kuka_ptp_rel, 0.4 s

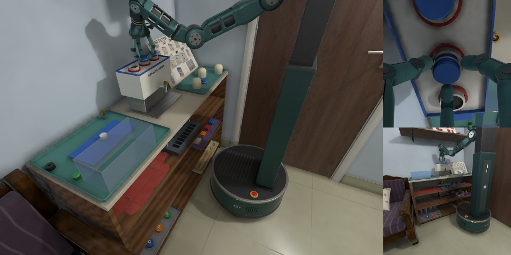R joints -30 58 71 -38 -106 -132, 598 228 1044, 0 0 -100, -81 58 0, 44, tips 0 -30 152, 26 15 152, -26 15 152. Torso joints 655. Base. Camera -75 1032 1362, 36 -71 -61, -90 -44 -2

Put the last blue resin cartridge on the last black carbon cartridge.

PTP_REL {A1 1.09, A2 -3.87, A3 15.88, A4 -4.31, A5 -3.92, A6 -10.26}
GRIP(43.8)
